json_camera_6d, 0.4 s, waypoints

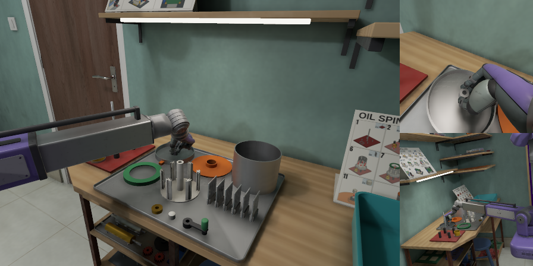R -101 71 987, -36 76 54, 51 -33 80, 16, tips 15 30 122, 23 61 123, 6 62 122, -8 30 72, -17 31 63. Base. Camera 484, 3 -92 -39
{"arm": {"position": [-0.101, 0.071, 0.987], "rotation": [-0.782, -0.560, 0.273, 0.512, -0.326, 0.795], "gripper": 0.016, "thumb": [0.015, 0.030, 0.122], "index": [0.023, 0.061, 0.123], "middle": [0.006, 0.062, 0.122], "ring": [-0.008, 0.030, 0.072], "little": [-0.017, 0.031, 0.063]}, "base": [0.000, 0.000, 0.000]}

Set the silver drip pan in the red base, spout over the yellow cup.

{"arm": {"position": [-0.100, 0.047, 0.977], "rotation": [-0.782, -0.560, 0.273, 0.512, -0.327, 0.795], "gripper": 0.002, "thumb": [0.017, 0.049, 0.114], "index": [0.022, 0.054, 0.121], "middle": [0.006, 0.054, 0.119], "ring": [-0.008, 0.028, 0.066], "little": [-0.016, 0.030, 0.059]}, "base": [0.000, 0.000, -0.001]}
